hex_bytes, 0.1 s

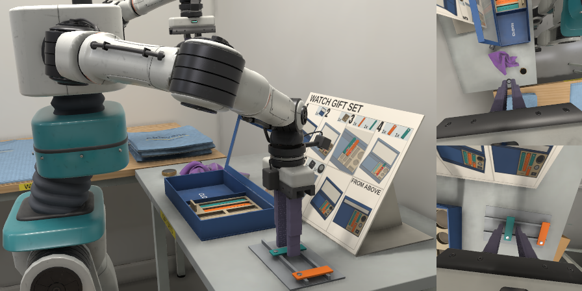R 118 420 893, 0 100 -1, 33 -1 -94, 36. L -76 134 1482, 0 100 0, -95 0 -32, 12. Base. Camera 447, -1 23 97, 100 4 0

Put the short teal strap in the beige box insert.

800800800800800800EC9800800800800800800E88800800800
